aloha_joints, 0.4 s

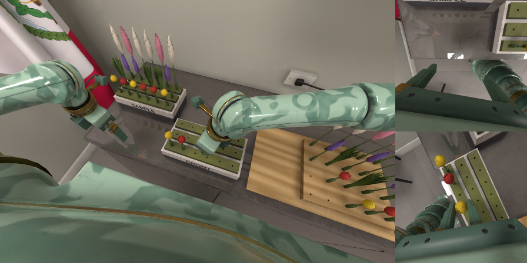R joints 87 11 -104 114 86 -74 55, 328 74 194, 9 32 -94, 97 -25 1, 27. L joints -35 76 24 139 100 -101 59, 276 374 202, 6 -1 -100, -24 -97 0, 110. Torso joints 385. Base. Camera 114 21 640, 48 16 -86, 31 -95 0
[-0.617, 1.332, 0.423, 2.424, 1.741, -1.761, 1.035, 1.00, 1.527, 0.188, -1.820, 1.997, 1.500, -1.285, 0.952, 0.24, 0.385, 0.000, 0.000, 0.000]

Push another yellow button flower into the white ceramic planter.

[-0.618, 1.330, 0.424, 2.424, 1.741, -1.761, 1.033, 1.00, 1.513, 0.107, -1.807, 1.914, 1.513, -1.275, 0.897, 0.20, 0.385, 0.000, 0.000, 0.000]
